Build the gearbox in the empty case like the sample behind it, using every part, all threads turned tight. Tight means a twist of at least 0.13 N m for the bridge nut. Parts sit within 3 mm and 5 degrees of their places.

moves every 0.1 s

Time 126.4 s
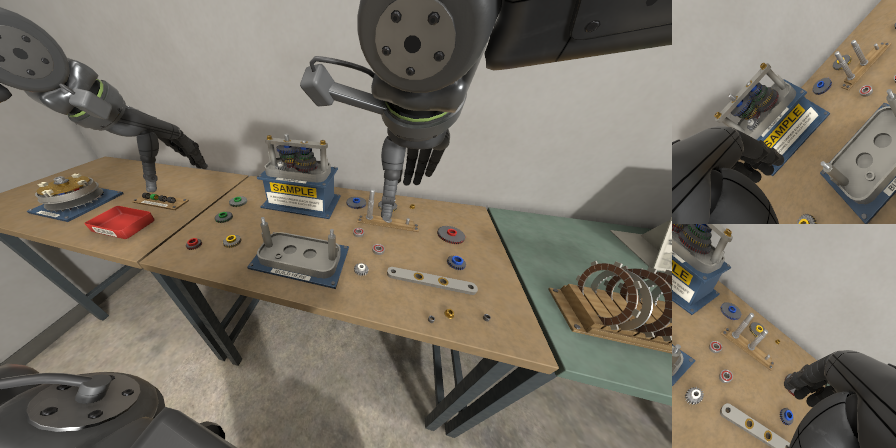C538 R523538314500600500539500592080t513490603i518589604m503590605r489590602l476588586e570486241 L433543340500600500461500408081t513510603i518411604m503410605r489410602l476412586e389520256

R501499498 L501499498
R501497498 L501496498
R501490498e499491501 L501489498e500491501
R500481498e499482501 L500480499e500482501
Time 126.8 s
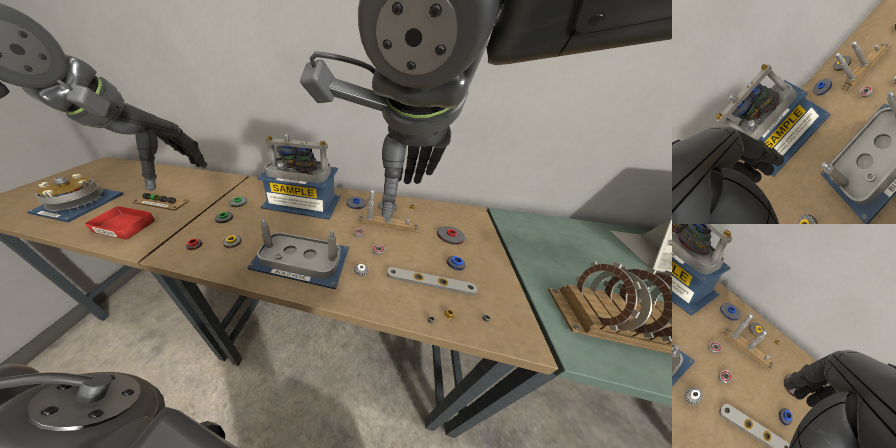C538 R523537314500600500539500592080t513490603i518589604m503590605r489590602l476588586e570487240 L433543340500600500461500408081t513510603i518411604m503410605r489410602l476412586e389521256

R500474498e499475501 L500474499e500475501
R501473498e499474501 L501473498e500474500
R501477499e499475501 L501477498e499476500
R501486499e499483501 L501485498e499484500
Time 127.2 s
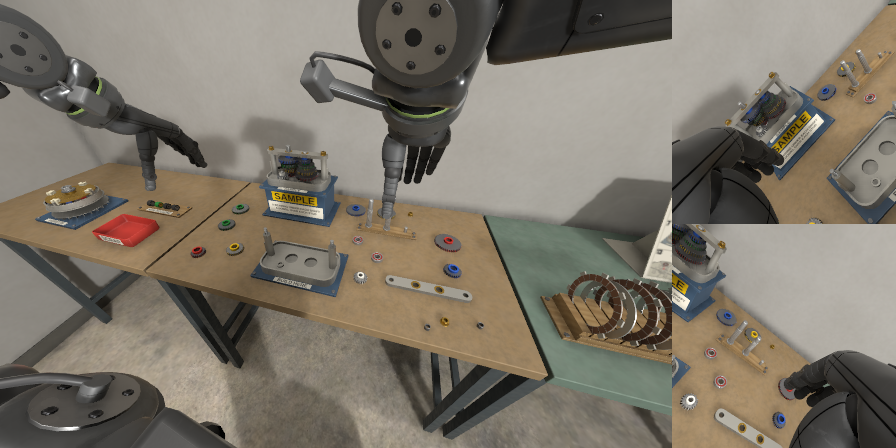C538 R523537314500600500539500592080t513490603i518589604m503590605r489590602l476588586e570487241 L433543340500600500461500408081t513510603i518411604m503410605r489410602l476412586e389521256

hold
hold
hold
hold
Rr500497501 L501499498
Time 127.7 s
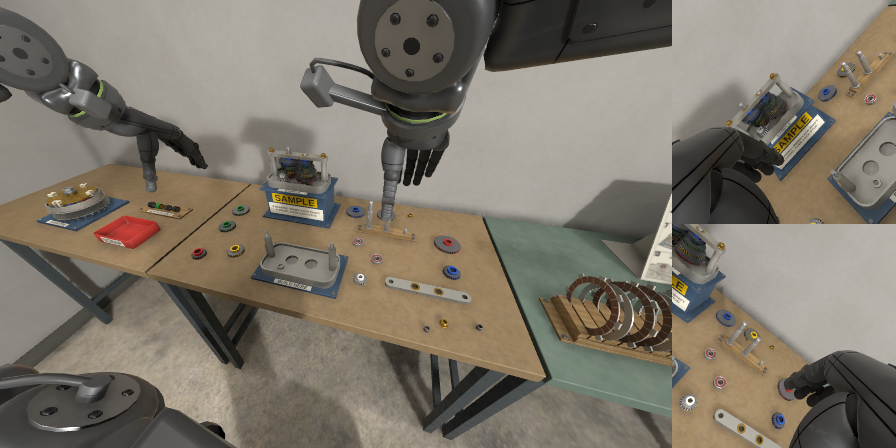C538 R523538314500600500539500592080t513490603i518589604m503590605r489590602l476588586e570486241 L433544340500600500461500408081t513510603i518411604m503410605r489410602l476412586e389520256

Ri501500500m501500500r500480500l501490505
Ri502500500r501451484l504464503
Rm502500500r502449462l506447484
Rr502468457l505458462
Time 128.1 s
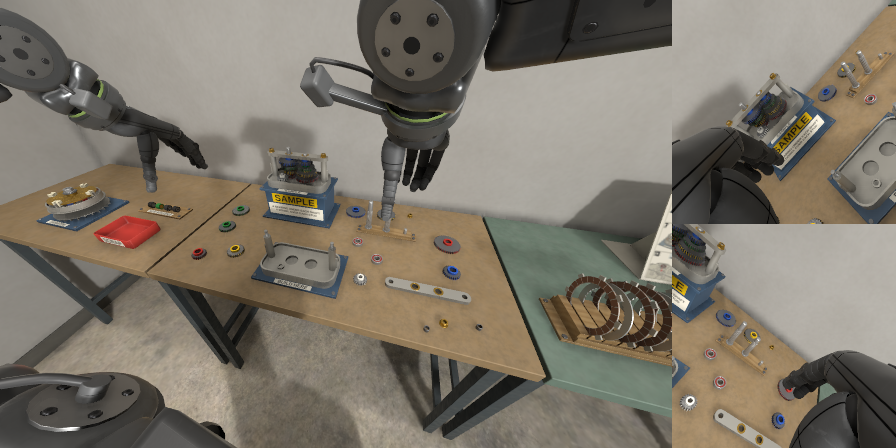C538 R523538314500600500539500592080t513490603i520589604m505590605r491536577l481541581e570486241 L433544340500600500461500408081t513510603i518411604m503410605r489410602l476412586e389520256

Rr501490472l502482463
R501499498l500498479
Rr500500498l500501493
R502501498t500503501i500493501m500496500r500501496
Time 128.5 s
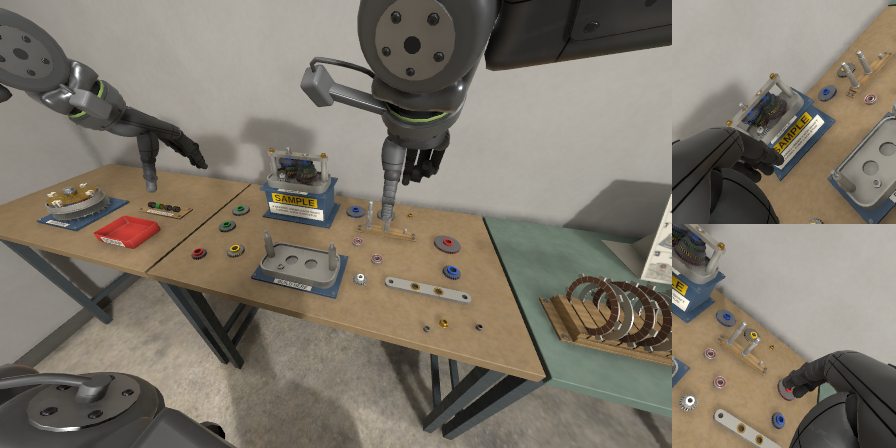C538 R523538314500600500539500592080t513489603i520589604m505590605r491533559l482533551e570486241 L433544340500600500461500408081t513510603i518411604m503410605r489410602l476412586e389520256

R504507498t500509501i500488501m500491500
R508517499500499500500t500511501i500486501m500488500
R515533500t500512500i500488500m500488500
R521547500500498500500t500511500i500489500m500488500e523514514
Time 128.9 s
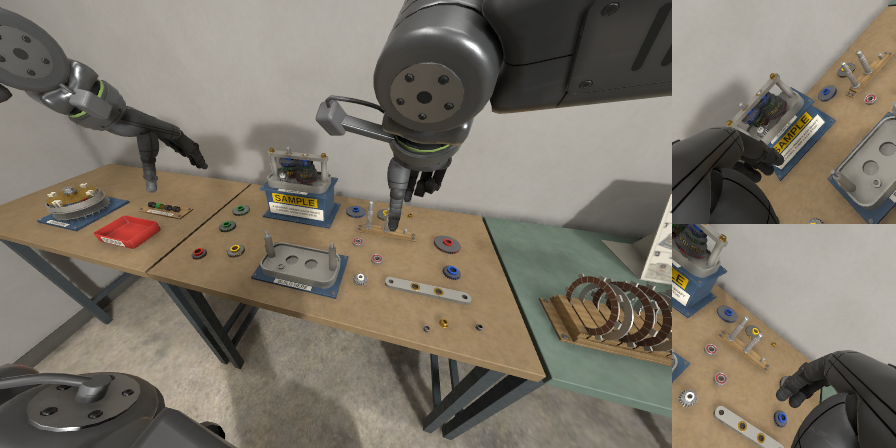C538 R527546315500600500538500593059t513502605i520572606m505576605r491534556l482533550e573487242 L433544340500600500461500408081t513510603i518411604m503410605r489410602l476412586e389520256

R527559501500498500500t500512500i500489500m500488500e531522521
R529566501500497500500t500514500i500490500m500488500e534527525
R530570501501497500500i500495500m500495500e528527523
R530571500501497500500t500503500i500497500m500495500e521525521
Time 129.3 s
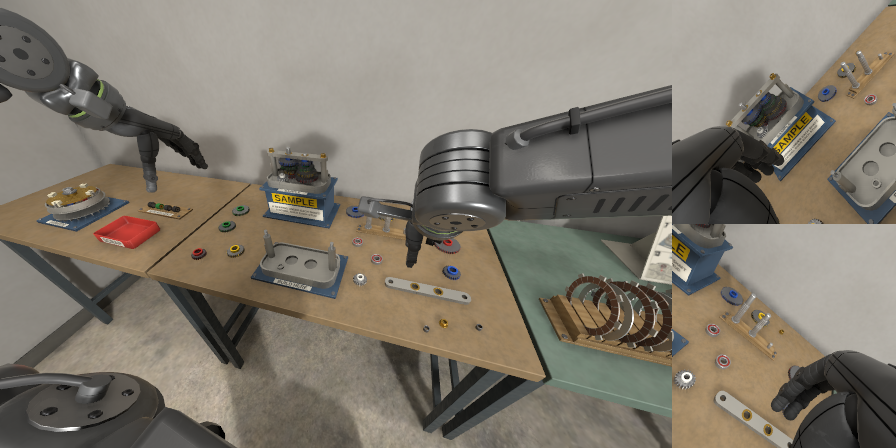C538 R537570316500600500534500594034t513516605i520562606m505564605r491534556l482533550e583496249 L433544340500600500461500408081t513510603i518411604m503410605r489410602l476412586e388520256

R529570500500497500500t500502500m500497500e518526521
R529570500500497500500t500505499i500496499m500496499r500500499l500500499e517529522
R530570500500497500500t499500500i500499500m500499500r501500500e520536524
R530570501500497500500t500501500i500501500r501500500e532554525
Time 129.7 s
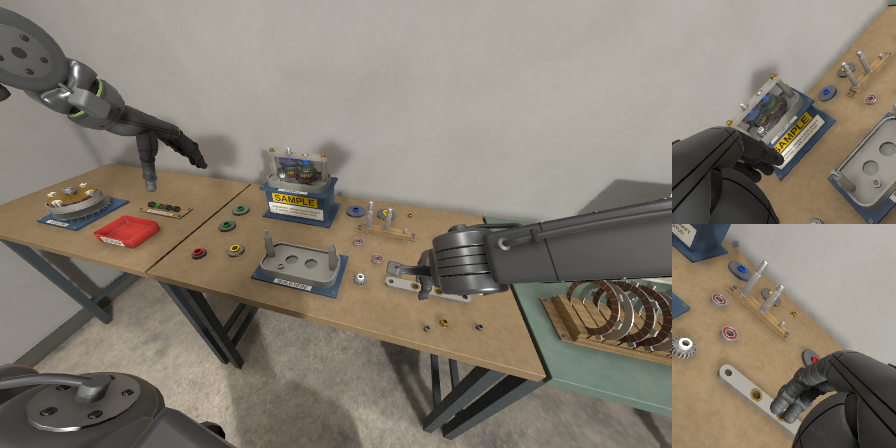C538 R547596316500600500531500595029t512518604i520559605m505561605r492534555l482533550e591506257 L433543340500600500461500408081t513510603i518411604m503410605r489410602l476412586e389520256

R530569501500497500500t500499500r500500501e544571520
R529566501501498500500i500501500r499500500l500500501e544576513
R526559500501498500500e537570504
R521548500m500499500e529560498
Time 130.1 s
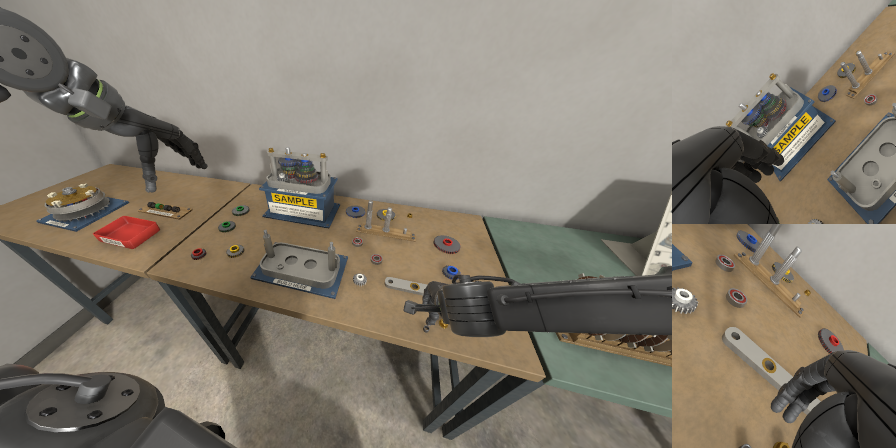C538 R556619317500600499528501596030t513518604i520561605m505561605r491534556l482533550e604531262 L433543340500600500461500408081t513510603i518411604m503410605r489410602l476412586e388520256

R516535500501499500500e519546496
R511523500e513529495
R507513500
R504506499
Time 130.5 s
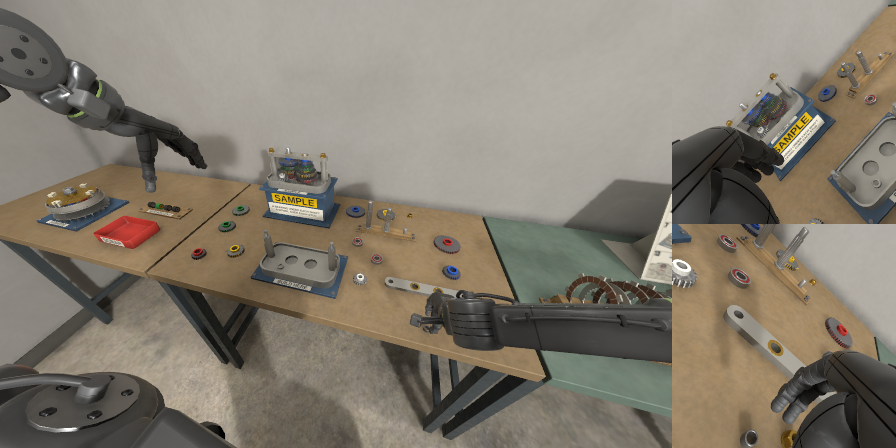C538 R560627317500600500527500596030t513518604i520561605m505560605r491534556l482533550e610544261 L433543340500600500461500408081t513510603i518411604m503410605r489410602l476412586e388520256

R502502499
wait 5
R501499498
hold
hold
hold
R501496500
